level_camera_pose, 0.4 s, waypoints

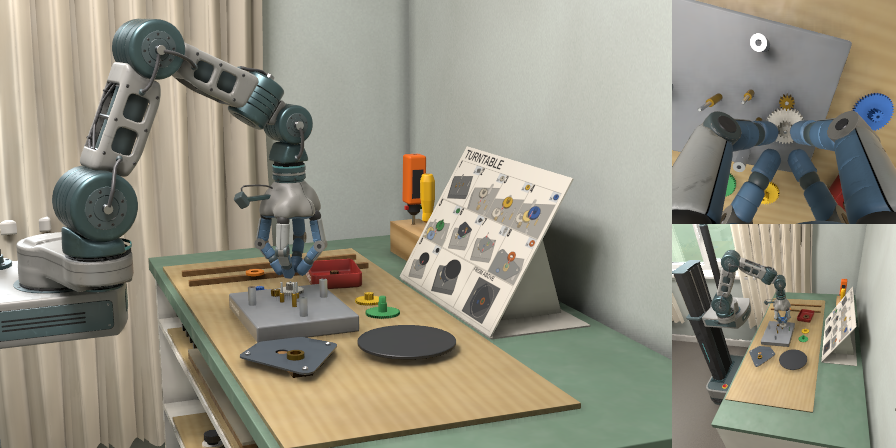R -90 485 1881, 0 100 0, 24 0 97, 21, tips 0 -21 157, 22 0 157, 0 19 157, -18 0 156. Base. Camera 578, 0 21 98, 100 2 0
R477621720500600500524500597021t500500500i500500500m500500500r500500500 B500500500

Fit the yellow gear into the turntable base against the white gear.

R488617724500600500524500597025t500499500i501500500m500503500r497500501
